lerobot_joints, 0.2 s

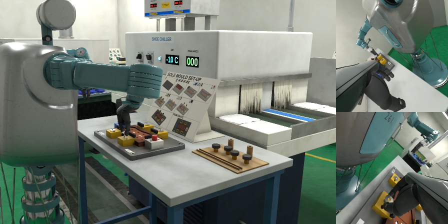R joints 99 69 -106 138 95 -46 -27, 308 -159 75, 0 0 -100, 1 100 0, 10, tips 16 29 124, 16 62 126, 6 45 65. L joints 88 90 -76 122 127 -80 -71, 315 321 153, 0 0 -100, 18 98 0, 64, tips 15 -7 124, 21 -87 126, 4 -86 125. Torso joints 291. Base. Camera -230 -1279 442, 54 81 -23, 83 -55 1
{"right_j1.pos": 98.7, "right_j2.pos": 68.9, "right_j3.pos": -105.6, "right_j4.pos": 138.4, "right_j5.pos": 95.1, "right_j6.pos": -45.5, "right_j7.pos": -27.0, "right_grip.pos": 10, "right_thumb_x.pos": 15.7, "right_thumb_y.pos": 28.7, "right_thumb_z.pos": 123.9, "right_index_x.pos": 15.5, "right_index_y.pos": 62.5, "right_index_z.pos": 125.5, "right_middle_x.pos": 6.4, "right_middle_y.pos": 44.8, "right_middle_z.pos": 65.0, "left_j1.pos": 88.0, "left_j2.pos": 90.3, "left_j3.pos": -76.5, "left_j4.pos": 121.7, "left_j5.pos": 126.7, "left_j6.pos": -79.9, "left_j7.pos": -70.8, "left_grip.pos": 67, "left_thumb_x.pos": 15.0, "left_thumb_y.pos": -6.9, "left_thumb_z.pos": 124.4, "left_index_x.pos": 21.1, "left_index_y.pos": -86.6, "left_index_z.pos": 125.7, "left_middle_x.pos": 3.9, "left_middle_y.pos": -86.1, "left_middle_z.pos": 125.2, "t1.pos": 291.4, "forward.pos": 0.0, "left.pos": 0.0, "turn_left.pos": 0.0}

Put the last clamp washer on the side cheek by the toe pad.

{"right_j1.pos": 98.4, "right_j2.pos": 68.8, "right_j3.pos": -105.8, "right_j4.pos": 138.3, "right_j5.pos": 94.8, "right_j6.pos": -45.3, "right_j7.pos": -27.0, "right_grip.pos": 0, "right_thumb_x.pos": 15.5, "right_thumb_y.pos": 34.8, "right_thumb_z.pos": 122.1, "right_index_x.pos": 16.3, "right_index_y.pos": 56.5, "right_index_z.pos": 123.9, "right_middle_x.pos": 6.3, "right_middle_y.pos": 44.8, "right_middle_z.pos": 64.9, "left_j1.pos": 88.0, "left_j2.pos": 90.3, "left_j3.pos": -76.5, "left_j4.pos": 121.7, "left_j5.pos": 126.7, "left_j6.pos": -79.9, "left_j7.pos": -70.8, "left_grip.pos": 67, "left_thumb_x.pos": 15.0, "left_thumb_y.pos": -6.9, "left_thumb_z.pos": 124.4, "left_index_x.pos": 21.2, "left_index_y.pos": -87.0, "left_index_z.pos": 125.8, "left_middle_x.pos": 3.9, "left_middle_y.pos": -85.7, "left_middle_z.pos": 125.3, "t1.pos": 291.4, "forward.pos": 0.1, "left.pos": 0.1, "turn_left.pos": 0.0}
